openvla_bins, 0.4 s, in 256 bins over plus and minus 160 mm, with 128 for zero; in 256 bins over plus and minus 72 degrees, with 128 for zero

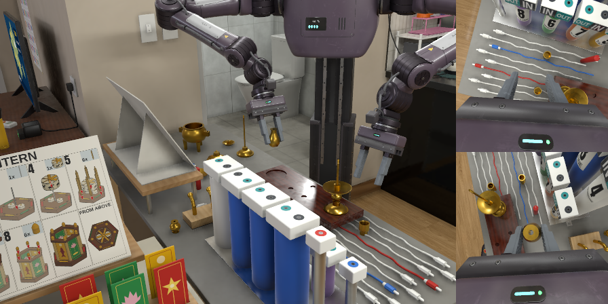R 135 -38 1301, 22 97 -10, -93 18 -31, 33. L 357 63 1124, -27 95 12, -65 -27 71, 50. Base. Camera 733, -5 -92 -39

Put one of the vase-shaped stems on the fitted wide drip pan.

196 120 138 128 125 127 0 128 128 128 128 128 128 117 128 128 128
